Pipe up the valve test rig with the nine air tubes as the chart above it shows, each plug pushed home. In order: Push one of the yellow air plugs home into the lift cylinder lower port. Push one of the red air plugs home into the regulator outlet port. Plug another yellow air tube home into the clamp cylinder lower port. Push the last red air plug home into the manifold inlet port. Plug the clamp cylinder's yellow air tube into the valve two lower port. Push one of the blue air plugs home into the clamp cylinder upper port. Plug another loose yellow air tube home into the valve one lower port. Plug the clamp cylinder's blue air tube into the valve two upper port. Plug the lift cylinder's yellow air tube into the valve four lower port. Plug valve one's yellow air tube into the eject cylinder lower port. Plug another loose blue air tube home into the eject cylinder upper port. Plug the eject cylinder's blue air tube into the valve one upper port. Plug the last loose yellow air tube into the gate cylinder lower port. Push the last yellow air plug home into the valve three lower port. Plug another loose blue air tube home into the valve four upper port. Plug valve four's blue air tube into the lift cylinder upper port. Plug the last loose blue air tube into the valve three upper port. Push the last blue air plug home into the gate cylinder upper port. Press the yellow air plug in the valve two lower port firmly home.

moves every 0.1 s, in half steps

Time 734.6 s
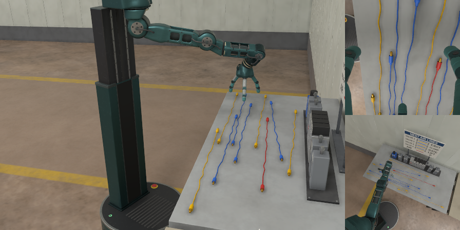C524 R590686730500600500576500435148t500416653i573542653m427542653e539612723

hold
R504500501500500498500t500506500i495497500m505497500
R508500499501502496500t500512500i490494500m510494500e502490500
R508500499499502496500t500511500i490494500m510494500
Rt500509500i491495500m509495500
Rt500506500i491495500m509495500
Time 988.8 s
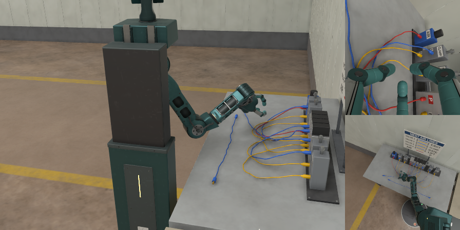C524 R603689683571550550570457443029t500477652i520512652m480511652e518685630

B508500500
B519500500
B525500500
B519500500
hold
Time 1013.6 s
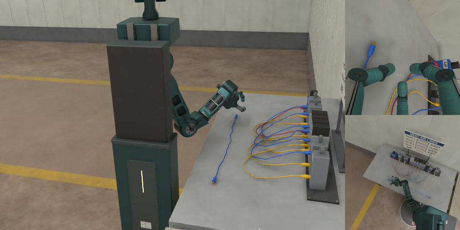C524 R580695709559553561581457459031t500477653i520512653m479512653e509689641

R452542528498462504500
R462542525498462504500
R473540521496466503500
R486532516496476501500
R494524511498486502500
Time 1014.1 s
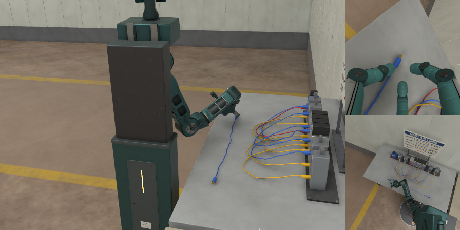C524 R572705715539556573589458484031t500477653i520512653m479512653e510689642

hold
R500504500
hold
hold
R509502511
R517506524500498500500
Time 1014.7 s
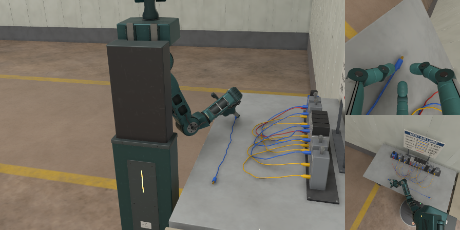C524 R573706716538556574590459485031t500477653i520512653m479512653e511688643

R525512538
R531520542500498500500
R526528536
R517534524500498500500
R507532511
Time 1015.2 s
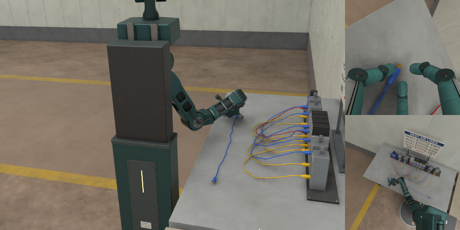C524 R579713726536556575590459487031t500477653i520512653m479512653e517684648

R503524504t500503500i497498500m503498500
R500516500t500509500i492496500m508495500
R500510500t500503499i498499499m503498499
R500508498t500507497i491495496m509495496
R500508498t500504500i496498500m504498500
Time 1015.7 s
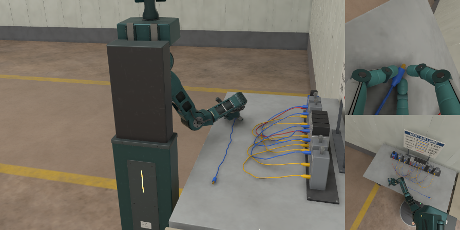C524 R579716726536556575590458487015t500484651i513508651m486508651e517684648

Rt500498501i498499501m499501501
R498506500i499499502
R500508502t500503498i497498498m505497497
Rt500509496i489494493m512493493
Rt500514494i484491489m519489489
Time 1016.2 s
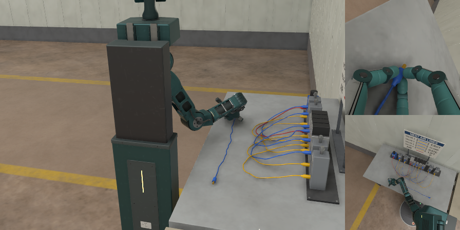C524 R579716726536555575590458487008t500485651i506503648m487507651e517684648

Rt500513494
R500504500i492495495
R500496498m517490490
R500486498498504500500
R501470492500512500500t500511495i496497497m514491492
R504456486500520500500t500509496i499500500m512493494
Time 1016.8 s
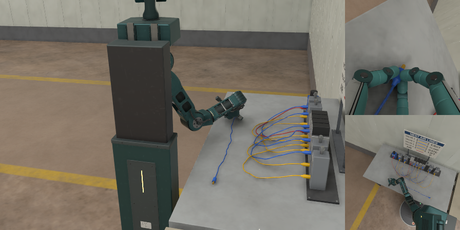C524 R580713725539556573590458484006t500485651i503502647m487507651e516685648

R508444471502526500500
R514436457502532498500m512492493
R522436438502536498500m512492493
R528440425500538498500t500511495i497498498m514491492
R531448413500538498500t500512494i496497497m515490490
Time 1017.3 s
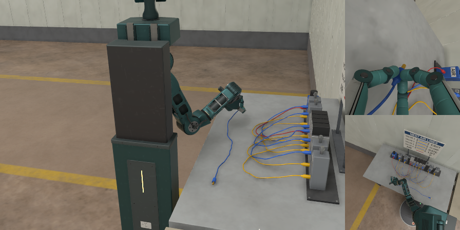C524 R585698712559555560581458459006t500485652i504502647m487507652e512688643

R534454408502538498500t500514493i494496496m517489489
R537462402502536498500m517489489
R537468400500534498500m516489489
R537474400500532500500i495497497m516488489
R539480400500532500500m516488489
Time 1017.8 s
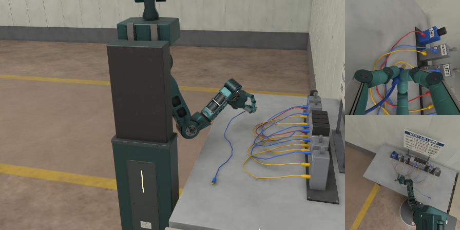C524 R594688686575554539564458436006t500485652i503502647m488507651e511689637

R541486398500532498500t500511494i498498498m514490491
R542488396500532498500t500509495i501500500m511491493
R542492396500532498500i501500500m511491493
R543496399498532498500i501500500m511491493
R545502399498534498500i500499500m510491493
